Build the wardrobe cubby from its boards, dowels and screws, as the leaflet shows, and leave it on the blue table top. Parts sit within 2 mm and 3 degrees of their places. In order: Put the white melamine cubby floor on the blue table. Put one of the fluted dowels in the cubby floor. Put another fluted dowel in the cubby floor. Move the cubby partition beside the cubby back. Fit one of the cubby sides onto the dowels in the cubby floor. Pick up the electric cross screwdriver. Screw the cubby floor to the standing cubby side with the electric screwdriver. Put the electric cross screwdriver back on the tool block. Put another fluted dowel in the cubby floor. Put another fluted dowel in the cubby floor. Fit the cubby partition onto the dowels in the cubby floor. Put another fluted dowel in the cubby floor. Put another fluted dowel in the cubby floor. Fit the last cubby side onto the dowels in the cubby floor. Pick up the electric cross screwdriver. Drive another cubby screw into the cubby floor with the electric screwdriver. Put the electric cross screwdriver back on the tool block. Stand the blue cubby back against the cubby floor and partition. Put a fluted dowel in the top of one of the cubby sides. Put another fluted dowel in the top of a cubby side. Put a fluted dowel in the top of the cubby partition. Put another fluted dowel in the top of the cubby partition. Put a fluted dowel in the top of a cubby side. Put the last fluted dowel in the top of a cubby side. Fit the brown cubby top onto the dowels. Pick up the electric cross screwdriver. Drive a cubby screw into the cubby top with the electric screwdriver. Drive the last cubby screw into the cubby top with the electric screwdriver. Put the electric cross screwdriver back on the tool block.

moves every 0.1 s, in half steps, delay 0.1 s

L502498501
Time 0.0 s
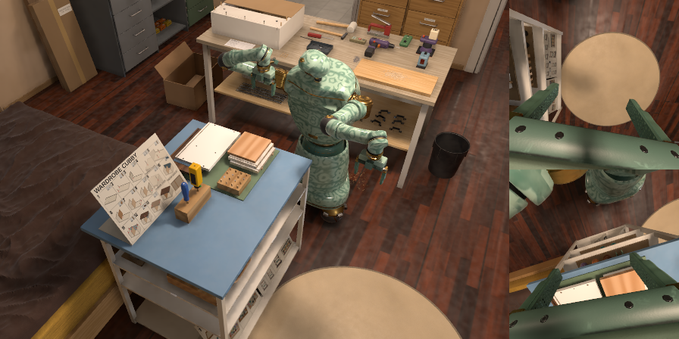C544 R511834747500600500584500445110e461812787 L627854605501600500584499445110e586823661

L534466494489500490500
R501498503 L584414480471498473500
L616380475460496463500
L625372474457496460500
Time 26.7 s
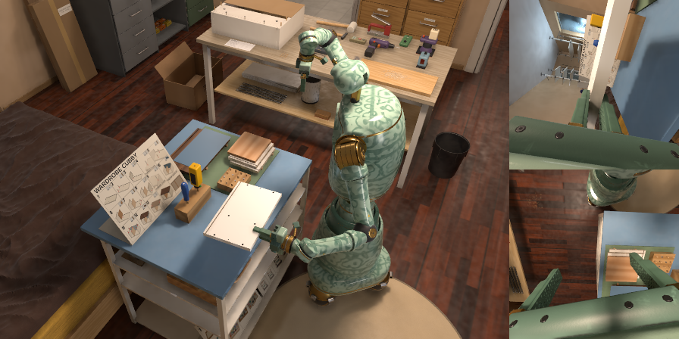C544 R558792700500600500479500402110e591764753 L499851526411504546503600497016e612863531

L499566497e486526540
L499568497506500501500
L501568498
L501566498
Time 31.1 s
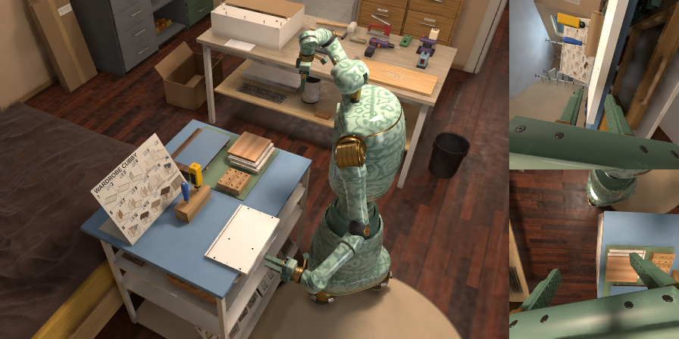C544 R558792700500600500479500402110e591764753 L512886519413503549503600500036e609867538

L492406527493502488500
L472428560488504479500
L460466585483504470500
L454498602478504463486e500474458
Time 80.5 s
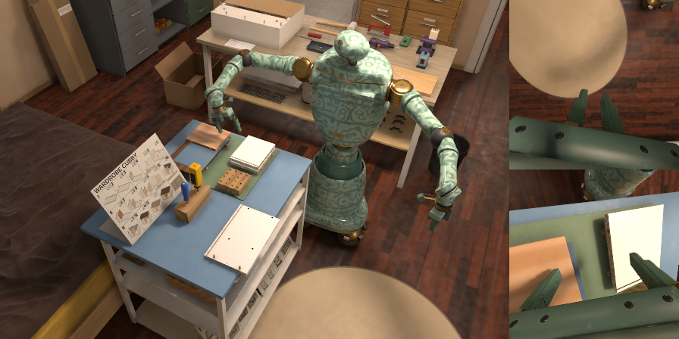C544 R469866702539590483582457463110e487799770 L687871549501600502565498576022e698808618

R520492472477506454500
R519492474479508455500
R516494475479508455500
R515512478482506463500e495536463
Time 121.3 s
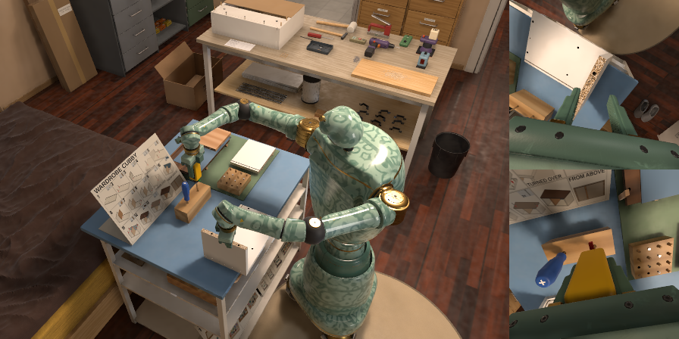C544 R434843605500600500546500589042e488795653 L477839505505594532487533406044e547795484

R527466513 L481500484536466499500e503518495
R545486521 L493498492534466503500e522536448
R557504524498502499500 L506496501532466506500
R563510525 L518492508533466509500
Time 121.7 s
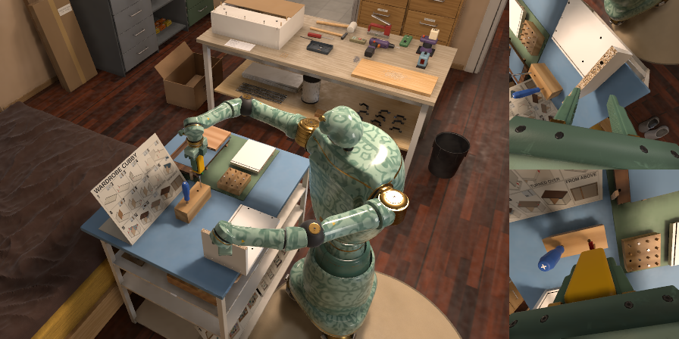C544 R440837608499600501546500589042e491794658 L474839503496584554508554416044e548800479

R564512528 L526492515534468512500
R563512530499502497500 L530494516535468514500
R559512525 L530494516534468516500
R537508515500502500500 L528492515534468518500
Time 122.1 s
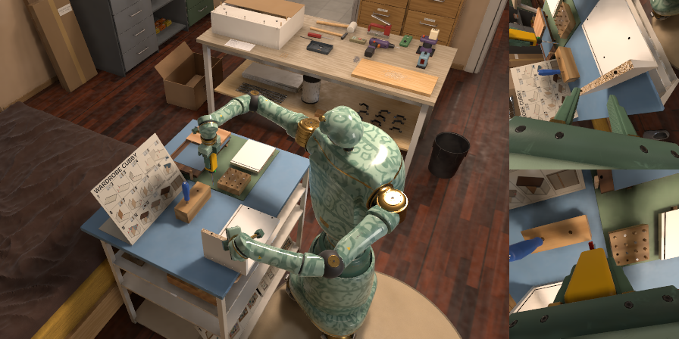C544 R453840614500600500547501588042e499796669 L479837505474568569523574436044e563813459

L529492514533466520500
L528494511531468519500
L530494512530468521500
L530492512528468524500
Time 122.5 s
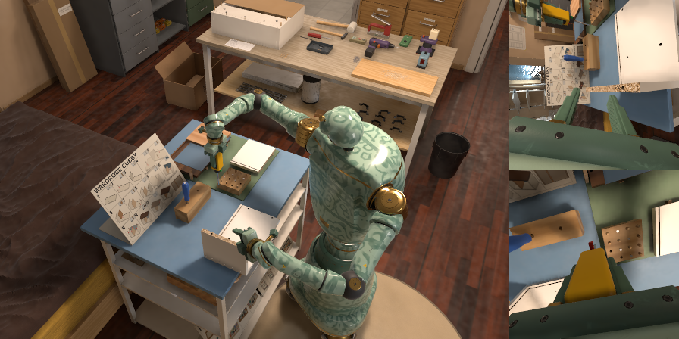C544 R458841616500600500548500588042e503797672 L484836508448546572526589462044e581827450

L530490512527468528500
L531492510524468529500
L531494510524468529500
L531506510522470528500
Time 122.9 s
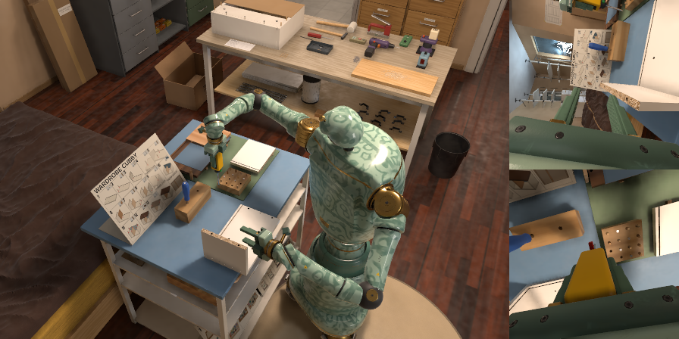C544 R458841616500600500548500588042e503797672 L490834509424521562515598485044e597839449

L526516506518474524500
L516514503511484514500
hold
hold
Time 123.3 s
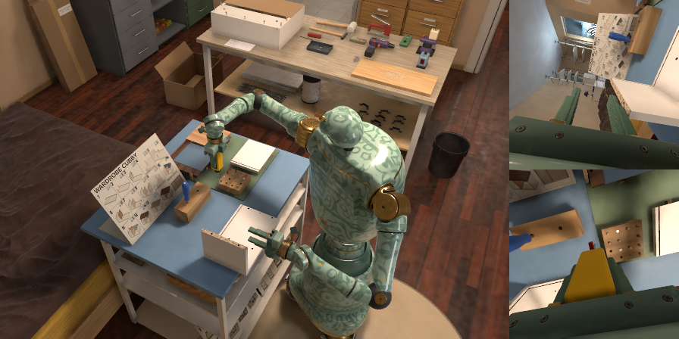C544 R458841616500600500548500588042e503797672 L495836511412501547501600500044e608855459

hold
hold
hold
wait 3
B496500500
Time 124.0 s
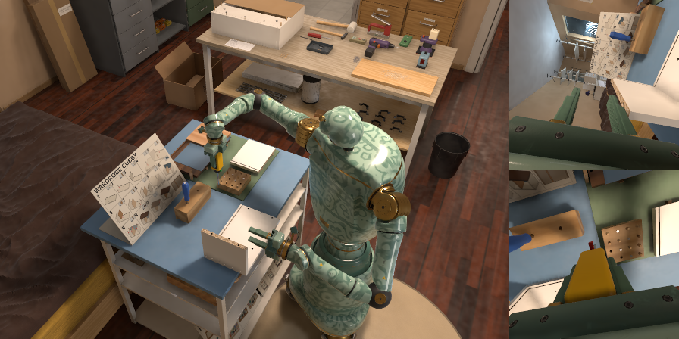C544 R458841616500600500548500588042e502797672 L495836511412501547501600500044e608855459

B483499501
B468498502
B458498502
R507498503 L505498503499500502500 B456498502
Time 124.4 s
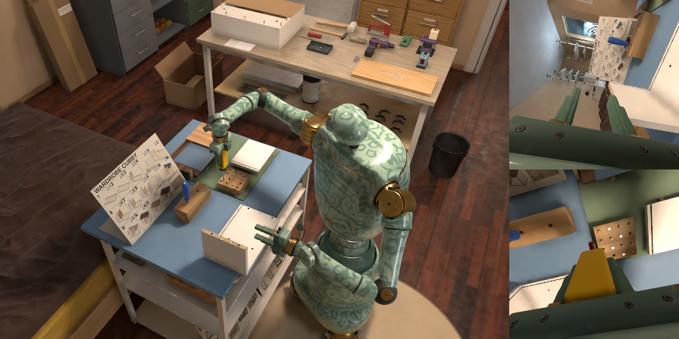C544 R465841621500600500547500588042e508797676 L503836516412501547501600500044e615855463

B462498502
B475498502
hold
hold
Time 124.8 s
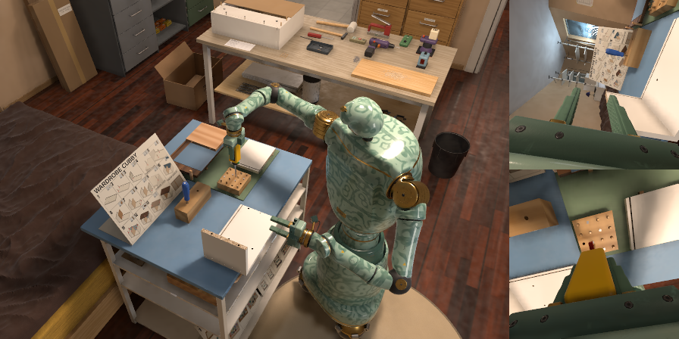C544 R477840628499600499547501588042e521797684 L516835524411500546500600499044e628855472

hold
hold
hold
hold
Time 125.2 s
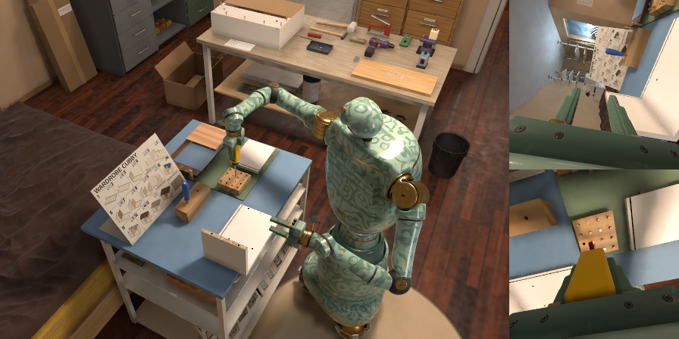C544 R477841628499600500547501588042e521797685 L515835524412500547500600500044e629855473

hold
hold
hold
Le498506508
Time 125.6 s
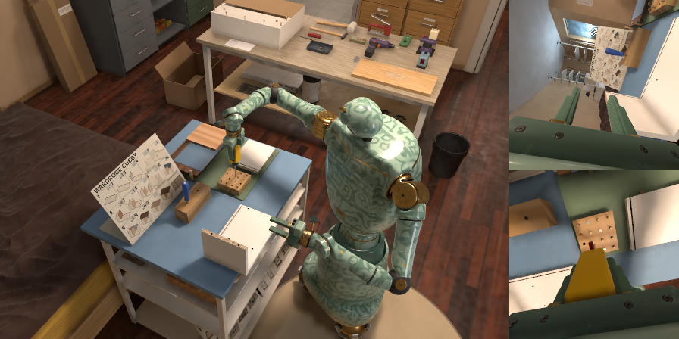C544 R477841628500600500547500588042e521797685 L515836523411500547500600500044e628855473

L501502498e500526529
L501502498e499542550
L501504498500498500500e495548566
Le491548575
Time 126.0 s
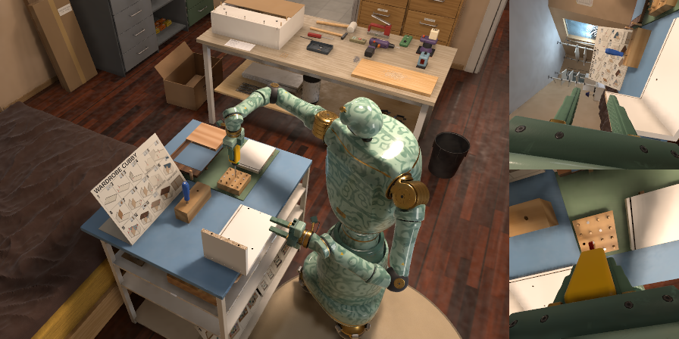C544 R477841628500600500547500588042e521797685 L515836523412500547500600500044e629860479

L501504498e485546584
L499504497e480540590
L499504497501498498500e478528580
Le485514546
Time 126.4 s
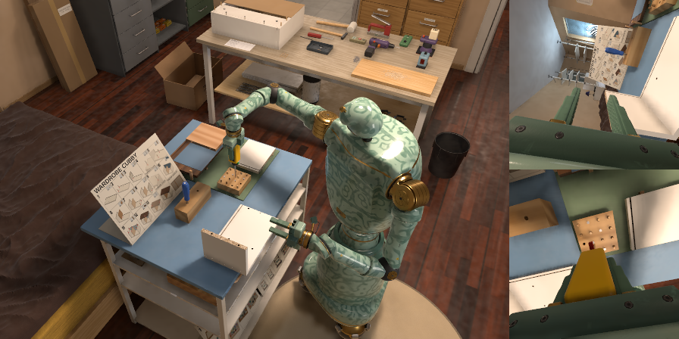C544 R477841628500600500547500588042e521797685 L515836523412500547500600500044e627870497

hold
hold
hold
L507504503
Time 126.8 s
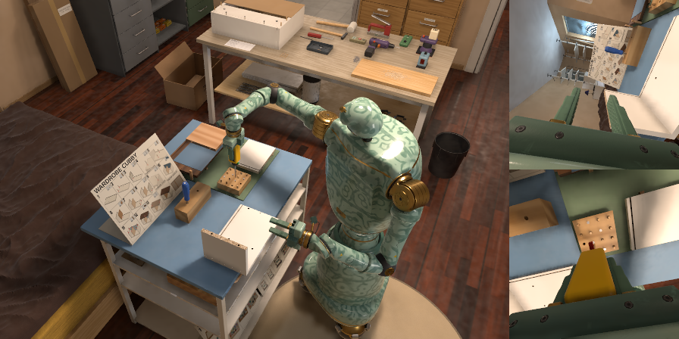C544 R477841628500600500547500588042e521797685 L515836523411500546500600500044e626872503

R499496497 L529518518
R499490497498500499500 L554536536499502502500
R501492498 L569560546e582516543
L567582545e592510548
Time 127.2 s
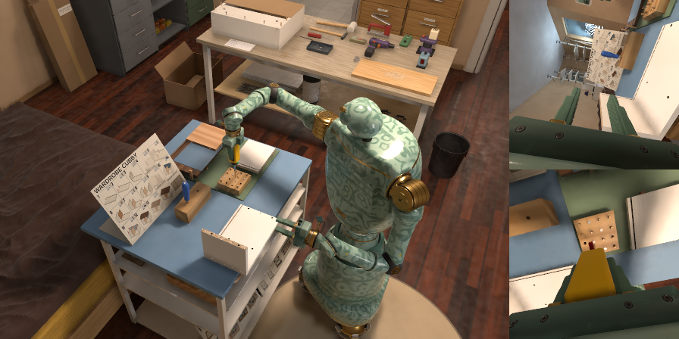C544 R476839627500600499547501588042e521796684 L523841529412500547500600500044e633874506

L539600529e571502529
L506612507498502499500e534498507
L468606478e484500492
L438594458e443502489
